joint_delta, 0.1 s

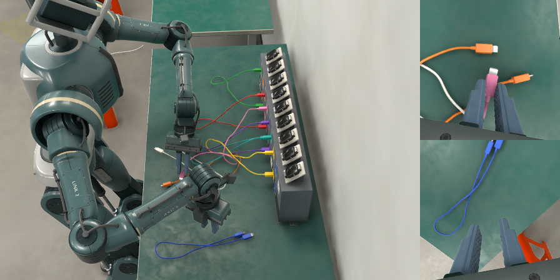R joints 38 71 -35 110 79 -95 -25, 405 -371 177, 4 6 -100, 83 -56 0, 24. L joints 66 22 -99 106 71 -53 -18, 324 -63 51, -9 -46 -88, -97 22 -1, 13. Torso joints 446. Base. Camera 408 -1256 1427, 0 69 -72, 100 -3 -2

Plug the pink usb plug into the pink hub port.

R500500500500500500500500 L486604504601421498618488 B500500500
